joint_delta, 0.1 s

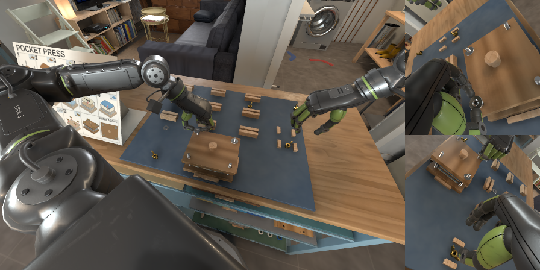R joints 88 17 -73 67 114 -87 -61, 503 -7 147, 1 -1 -100, -38 93 -1, 37, tips 16 21 124, 23 73 126, 6 72 125, -10 41 66, -22 39 59. L joints 91 89 -90 128 104 -56 -23, 351 269 88, 1 0 -100, -53 85 -1, 11, tips 17 -25 107, 19 -57 109, 6 -45 65, -10 -42 57, -22 -41 52. Torso joints 319. Base. Head 38 50. Camera 83 49 483, 50 39 -77, 61 -79 0

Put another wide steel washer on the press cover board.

Rt500500500r500500500l500500500 L497495498496496505499489t500498499i501505498m500500500r500500500l500500500 B500500500
